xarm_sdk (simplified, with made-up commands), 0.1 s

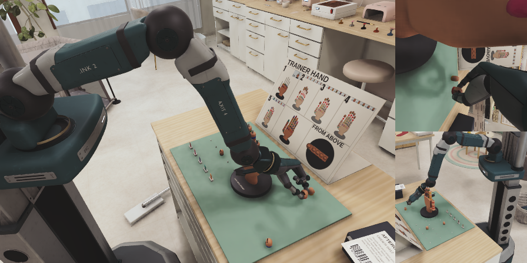R 700 15 52, 44 -47 -77, 73 69 0, 5, tips 15 34 124, 15 63 125, 6 44 69. Base. Camera 465 -512 685, -7 81 -58, 99 0 -12
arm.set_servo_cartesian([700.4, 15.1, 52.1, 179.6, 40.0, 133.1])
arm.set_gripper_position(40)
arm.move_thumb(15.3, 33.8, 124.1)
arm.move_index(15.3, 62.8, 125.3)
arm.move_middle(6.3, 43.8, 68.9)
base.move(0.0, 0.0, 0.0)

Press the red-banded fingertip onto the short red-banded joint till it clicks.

arm.set_servo_cartesian([697.8, 18.5, 104.0, 179.6, 40.0, 133.6])
arm.set_gripper_position(0)
arm.move_thumb(16.2, 42.4, 121.8)
arm.move_index(16.4, 52.8, 122.3)
arm.move_middle(6.3, 43.7, 66.7)
base.move(0.2, 0.0, 0.0)
